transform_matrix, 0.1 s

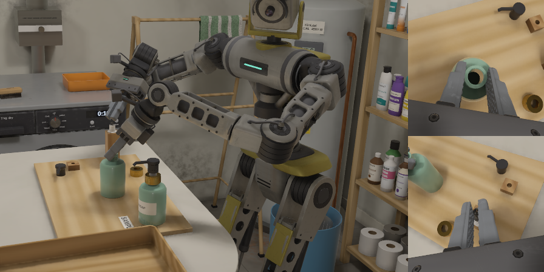R 464 -178 164, 66 26 -70, 36 -93 0, 8. L 557 -8 125, 41 -46 -79, -75 -66 0, 26. Base. Camera 1234 1238 653, -58 -75 -32, -80 60 4
right matrix: 0.657 0.360 0.663 0.464 0.253 -0.933 0.256 -0.178 0.711 -0.001 -0.704 0.164; gripper: 0.008
left matrix: 0.522 -0.748 0.410 0.557 -0.590 -0.664 -0.459 -0.008 0.616 -0.003 -0.788 0.125; gripper: 0.026
base: 0.000 0.000 0.000

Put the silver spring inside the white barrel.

right matrix: 0.657 0.360 0.662 0.464 0.253 -0.933 0.257 -0.178 0.710 -0.001 -0.704 0.158; gripper: 0.005
left matrix: 0.524 -0.748 0.406 0.557 -0.590 -0.663 -0.460 -0.008 0.614 0.001 -0.789 0.124; gripper: 0.017
